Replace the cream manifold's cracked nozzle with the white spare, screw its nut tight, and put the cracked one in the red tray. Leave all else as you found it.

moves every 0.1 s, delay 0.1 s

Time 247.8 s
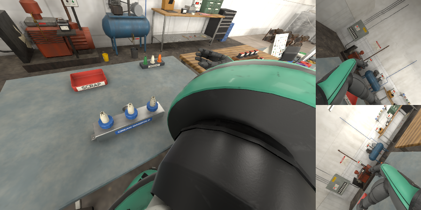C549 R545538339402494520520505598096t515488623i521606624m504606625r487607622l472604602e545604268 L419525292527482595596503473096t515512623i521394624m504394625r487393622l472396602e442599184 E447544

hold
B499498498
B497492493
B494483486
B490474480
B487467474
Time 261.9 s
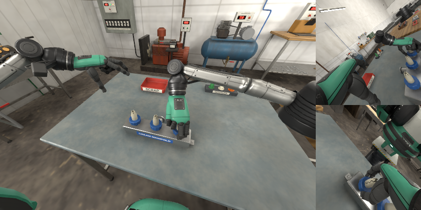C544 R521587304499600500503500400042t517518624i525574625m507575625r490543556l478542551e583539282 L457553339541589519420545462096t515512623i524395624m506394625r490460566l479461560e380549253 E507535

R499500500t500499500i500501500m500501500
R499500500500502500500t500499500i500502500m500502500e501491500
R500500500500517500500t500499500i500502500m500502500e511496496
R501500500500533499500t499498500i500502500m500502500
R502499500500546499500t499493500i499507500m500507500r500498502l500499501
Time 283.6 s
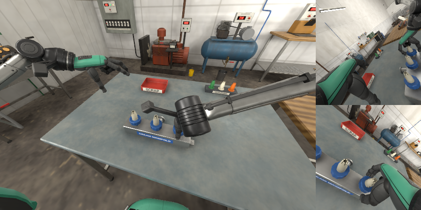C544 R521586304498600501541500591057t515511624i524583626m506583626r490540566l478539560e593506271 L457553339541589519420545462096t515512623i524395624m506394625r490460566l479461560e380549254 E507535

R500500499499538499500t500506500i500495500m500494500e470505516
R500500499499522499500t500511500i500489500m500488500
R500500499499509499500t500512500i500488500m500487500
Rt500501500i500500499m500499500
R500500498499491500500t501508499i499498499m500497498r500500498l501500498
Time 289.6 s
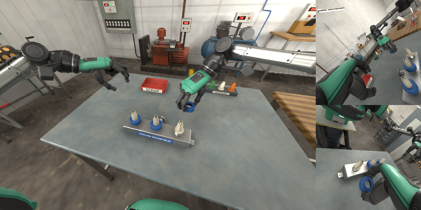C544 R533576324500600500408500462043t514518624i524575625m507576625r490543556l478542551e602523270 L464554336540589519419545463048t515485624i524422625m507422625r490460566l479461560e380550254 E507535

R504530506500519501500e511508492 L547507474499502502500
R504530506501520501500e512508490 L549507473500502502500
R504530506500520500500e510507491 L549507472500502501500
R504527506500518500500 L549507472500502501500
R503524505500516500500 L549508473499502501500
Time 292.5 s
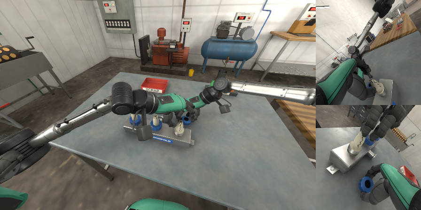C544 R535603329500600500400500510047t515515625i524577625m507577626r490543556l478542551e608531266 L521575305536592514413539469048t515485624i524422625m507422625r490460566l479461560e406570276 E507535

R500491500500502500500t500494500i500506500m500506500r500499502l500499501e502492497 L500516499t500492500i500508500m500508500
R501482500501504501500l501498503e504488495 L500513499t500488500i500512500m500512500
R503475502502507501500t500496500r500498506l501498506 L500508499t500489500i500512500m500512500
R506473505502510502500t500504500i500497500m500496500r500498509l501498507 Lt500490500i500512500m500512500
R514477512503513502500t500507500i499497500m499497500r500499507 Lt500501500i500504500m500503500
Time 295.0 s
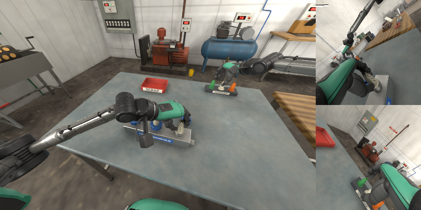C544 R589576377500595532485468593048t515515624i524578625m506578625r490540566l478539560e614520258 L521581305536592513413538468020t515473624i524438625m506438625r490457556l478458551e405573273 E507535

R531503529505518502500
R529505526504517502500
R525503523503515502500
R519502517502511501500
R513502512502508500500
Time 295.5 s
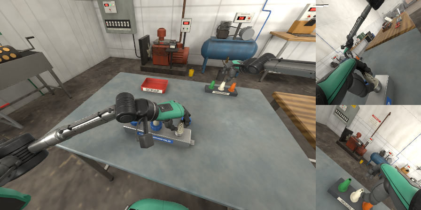C544 R603577391505593537512462592048t515515624i524578625m506578625r490540566l478539560e607524267 L521581305536592513413538468020t515473624i524438625m506438625r490457556l478458551e404572273 E507535

R508501506
hold
hold
hold
R498506497 L501495501
R496513495 L501490501
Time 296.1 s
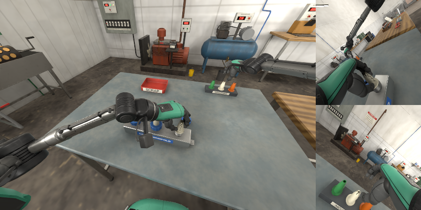C544 R606578393507592538517461590048t515515624i524578625m506578625r490540566l478539560e604526269 L522581305536592513413538468020t515473624i524438625m506438625r490457556l478458551e404572273 E507535

R496522495 L501485500
R499526498 L501482500
R499526499 L501476500t501488498i499506498m501504499
R500522500t500503500i500497500m500497500 L500471501t501491498i498507498m501505499
R500517500t500509500i500491500m500492500 L499468500
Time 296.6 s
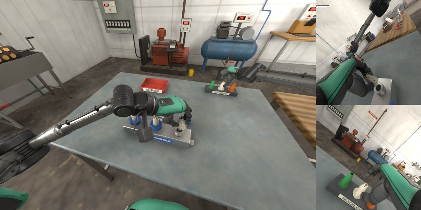C544 R604588391507592538517461591048t515515624i524578625m506578625r490540566l478539560e605530269 L522574305537592513413539468017t515470624i524438625m506438625r490457556l478458551e406570276 E507535

R500514499t500512500i500488500m500488500 L499470500
R499508500t500512500i500488500m500488500 L500475499t501490497i499506498
R500503500t500511500i500487500m500488500 L501482500
Rt500505500i500494500m500490500 L500490500
Rt500501499i500499499m500500499
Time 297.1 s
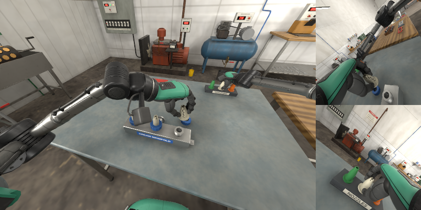C544 R604594391507592538517461591022t515527625i524564626m506564625r490540566l478539560e604534270 L522561305537592513413539468017t515471624i523439625m507439625r490457556l478458551e408566281 E507535

Rt501506498i499498499m500499499r500500499l501500499
Rt501511497i499496499m500498498r500500497l501500497
Rt501513496i499495498m500496498
R500496500t501512497i499494498m500495498r500500497l501500497 L496500502
R500491500t501513497i499493498m500494498r500500497l501500497e500491499 L489500507
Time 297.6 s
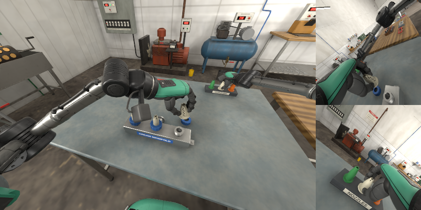C544 R604594391507592538517461591019t515528624i524563626m506563625r490540564l479539558e604534270 L521560305537592513413539468017t515471624i523439625m507439625r490457556l478458551e409565282 E507535

R499484499t501512497r500500497 L480501513
R498479498500499500500r500500497l500500498 L471501518
R496474496500497500500r500500497l500500498 L463501523
R494470492500496500500 L458501526
R487472485500494500500r500501497l500501498 L456503527500501501500
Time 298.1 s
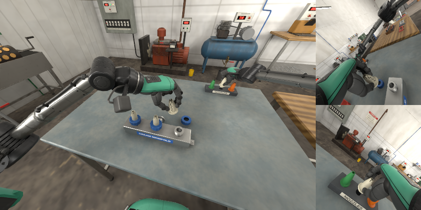C544 R603586390507592539515461591019t515529624i524562626m506562625r490540560l479539554e605528268 L510560312537592513413539468017t515471624i523439625m507439625r490457556l478458551e400563275 E507535

R478479476500491500500 L456504528
R470487468500487500500e520486475 L456505528
R465492463499486500500e520489472 L456506528
R463495461499486500500r499501499l500501499e518494474 L456507527499500501500
R462495460499485500500e517496475 L456507527
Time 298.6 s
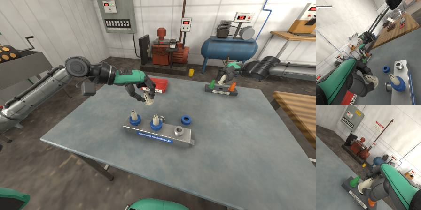C544 R592576378501592539500461592019t515529624i524562626m506562625r491541557l479540552e614521257 L488562326536592513413538469017t515471624i523439625m507439625r490457556l478458551e389558265 E507535

R462495460499485500500e513495476 L458508526500500501500
R462496460499485501500r500502499l500501499 L463508523
R462497460499485501500 L470506519
R462496461499485500500e511504479 L479504514500500501500
R462496460498485500500 L487503508t502490498m499504498
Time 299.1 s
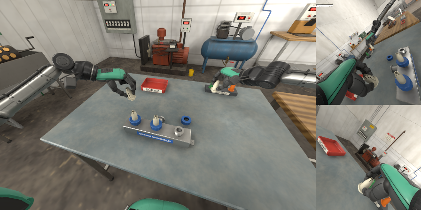C544 R573574358491592538477461589019t515529624i524562626m506562625r490543556l478542551e622521245 L468566338535593512412537469017t515471624i523439625m507439625r490457556l478458551e386557261 E507535

R462496460498485500500
R462495460499485500500
R462495461499485500500
R462495461499485500500 L500500500
R462495461499485500500
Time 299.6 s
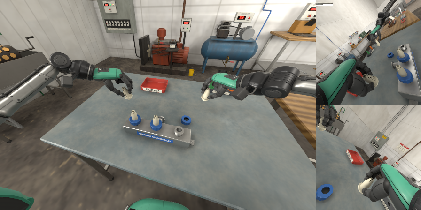C544 R554571338483593533455463581019t515529624i524562625m506562625r490543556l478542551e625522237 L465567340535593512412537469017t515471624i523439625m506439625r490457556l478458551e386557261 E507535

R462496461499485500500e500496496
R462496461499485501500e500496497
R464496464499486501500e499495500
R469500468499488500500
R475500475500491500500
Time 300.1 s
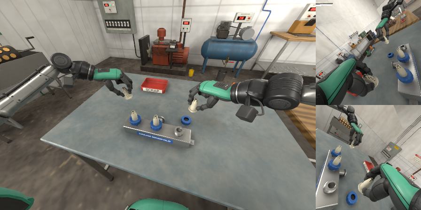C544 R535570319475593527436463568019t515529624i524562625m506562625r490543556l478542551e626521235 L465568340535593512412537469017t516471624i523439625m506439625r490457556l478458551e386557261 E507535

R480505479499493500500
R484507483499494500500
R485509485499494500500
R486510486500495501500
R488510487500496501500
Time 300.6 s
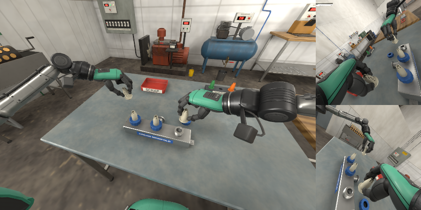C544 R525572308473593523428464559019t515529624i524562626m506562625r490543556l478542551e625521237 L465568340535593512412537469017t516471624i523439625m506439625r490457556l478458551e386557261 E507535

R491507491500497500500
R496503495 Lt500490497
hold
hold
hold
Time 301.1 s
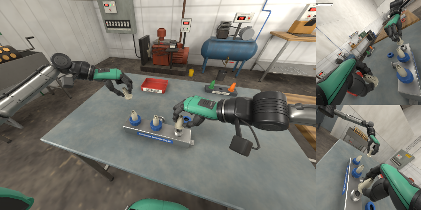C544 R521575304471593522425464556019t515529624i524562625m506562625r490543556l478542551e625522238 L465568340535593512412537469017t515471624i523439625m506439625r490457556l478458551e386557261 E507535

R501504501498500501500
R503508501497500501500
R502509500
R501506500499500500500
R500505500
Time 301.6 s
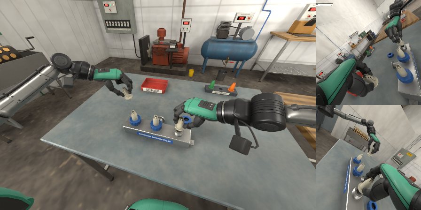C544 R522578304471594519426465557019t515529624i524562625m506562625r490543556l478542551e625523239 L465568340535593512412537469017t515471624i523439625m506439625r490457556l478458551e386557261 E507535

R500505500e500498501
R500506500
R500506500
R501507500
R500507500
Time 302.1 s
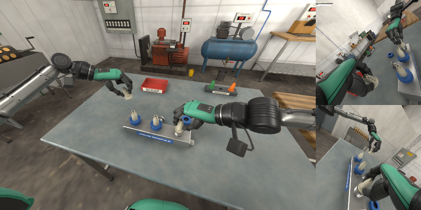C544 R522581305471594519426465557019t515529624i524562625m506562625r490543556l478542551e624523240 L465568340535593512412537469017t515471624i523439625m506439625r490457556l478458551e386557261 E507535

R500505500
hold
hold
R500500500500501500500t501509498i499495499m500496499
Rt500503500i500498500m500499500
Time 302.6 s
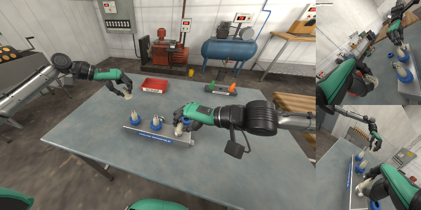C544 R522582305471594519426465557018t515529624i524562626m506562625r490543556l478542551e624524240 L465568340535593512412537469017t515471624i523439625m506439625r490457556l478458551e386557261 E507535

Rt500499500i500501500m500501500
Rt500499500i500501500m500501500
R500501500500499500500t500498500i500502500m500502500
Rt500498500i500502500m500502500
Rt500494500i500507500m500507500r500499501l500499501
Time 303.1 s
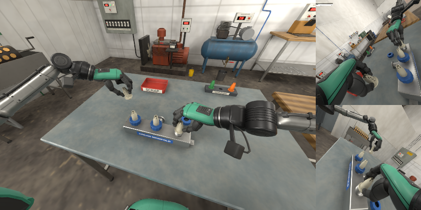C544 R522583305471594519426465557023t515526625i525564626m507564625r490543556l478542551e624524240 L465568340535593512412537469017t515471624i523439625m506439625r490457556l478458551e386557261 E507535

R500497500t500490500i499512500m500511500r500499502l501497503
R500489499t500489500i499514500m500513500r500498506l500499504
R500480499t500502500i499500500m500500499r500499504l500499503
R501472501t500500499i500501500m500501500l500500506e501492493
R502469504500498498500t500495500i500505499m500505500r500498503e501493495
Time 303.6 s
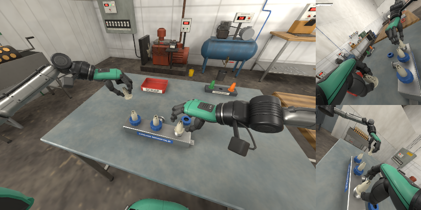C544 R522578304471594519426465557041t515519625i524575626m507574625r490541561l478540554e625522239 L465568340535593512412537469017t515471624i523439625m506439625r490457556l478458551e386557261 E507535

R505475510499494496500t500487500i500514499m500514500r500498503e497490502
R508485517498490494500t500487500i500513499m500513500r500499503e494493511
R511494524497487492500r500500502e492495518
R513499526496485490500
R514502528497483490500r500501502
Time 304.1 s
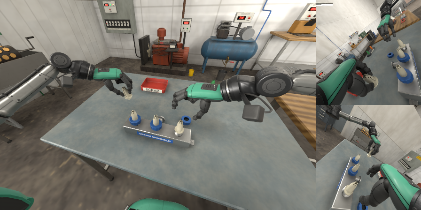C544 R526569312478597512415474547067t515506624i524588625m507588625r490539564l478540559e623518241 L465567340534593512412537469017t515471624i523439625m506439625r490457556l478458551e386557261 E507535

R514504528497483490500
R513513526497484490500
R511522523497485490500
R509533520498486491500e482507527
R508537516498488493500
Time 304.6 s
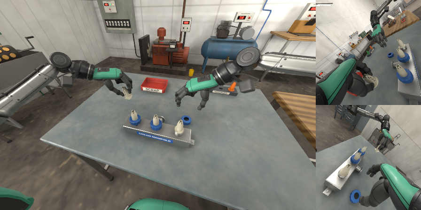C544 R533575324493600502403492522068t515505624i524589625m507588625r490540566l478540559e615520256 L465567340534593512412537469017t515471624i523439625m506439625r490457556l478458551e386557261 E507535

R506532511499491495500
R504523508499494496500
R502511504
hold
hold
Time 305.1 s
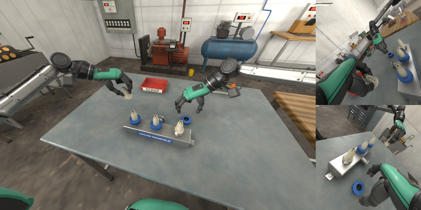C544 R535588329500600499400500510068t515505624i524589625m507588625r490540566l478540559e609525264 L465567340534593512412537469017t515471624i523439625m506439625r490457556l478458551e386557261 E507535

hold
hold
R501507500
R501515500
R501522500
R501524500e498506503
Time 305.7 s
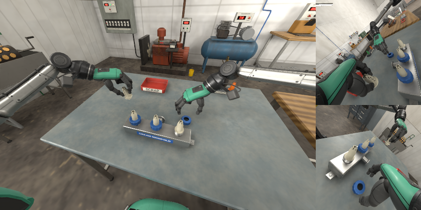C544 R536590329500600500400500510068t515505624i524589625m507588625r490540566l478540559e609526264 L465567340535593512412537469017t515471624i523439625m506439625r490457556l478458551e386557261 E507535

R501523499501500499500e498506503
R501520499t500504500i500496500m500497500e498506503
R500516499t500509500i500490500m500492500
R500513500t500513500i500486500m500488500
R500508500t500512500i500487500m500488500
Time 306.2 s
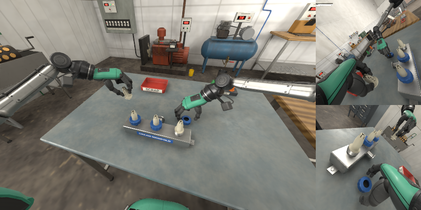C544 R536601329501600500400501510062t515508624i524585625m507585625r490540566l478540559e609530265 L465567340535593512412537469017t515471624i523439625m506439625r490457556l478458551e386557261 E507535

Rt500511500i500489500m500488500
Rt500498500i500501500m500499500
Rt501507499i499498500m500498499r500500499
Rt502516497i499495499m499495497r500500497l501500498
R500495500500499500500t502523496i499490498m499491497
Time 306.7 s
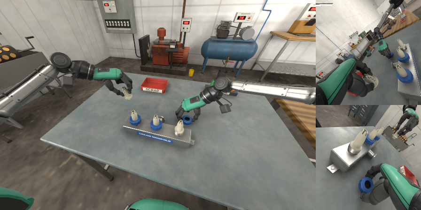C544 R536603329501600501400501510046t515515624i524576625m507576626r490540566l478540559e609531266 L465567340535593512412537469017t515471624i523439625m506439625r490457556l478458551e386557261 E507535

R500485500500497500500t501520496r500500497l501501497
R499476499500493500500t501522496i499488498m500488498r500500497
R498471496500490500500m500488497r500500497l500500498
R496468494500486500500r500500497l500500498e495489504
R495465492499483500500m500489497r500500497l500500498e494487504
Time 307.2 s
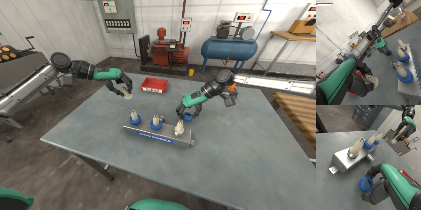C544 R536595328501600501400501502043t515517624i524575625m506575625r490540561l479540556e608529265 L465567340535593512412537469017t515471624i523439625m506439625r490457556l478458551e386557261 E507535

R494463491499481500500e492489506
R494463490500481500500r500501497l500501498e492488505
R493464489500480500500
R493464489500480500500
R493468488499480500500r499501499l500501498
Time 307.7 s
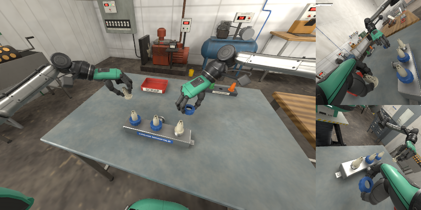C544 R533578324500600501405500470043t515517624i524574625m506575625r490541557l478541552e605523268 L465567340535593512412537469017t515471624i523439625m506439625r490457556l478458551e386557261 E507535

R492472487499481500500
R491481485499481499500e488490507 Lt500490498i499506498m501503499
R489491482500480499500r500502499
R488498480500480500500
R487501479499480500500
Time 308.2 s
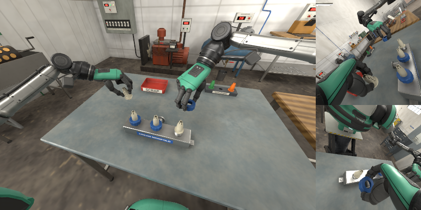C544 R529566317500600501420501439043t515517624i524574625m506575625r490542556l478542551e599519271 L465568340534593512412537469017t514471624i523439625m506439625r490457556l478458551e386557261 E507535

R488502480499482500500
R489503481500483500500
R490504484500485500500e492499505
R492506486500486500500e492499505
R494507490500490500500
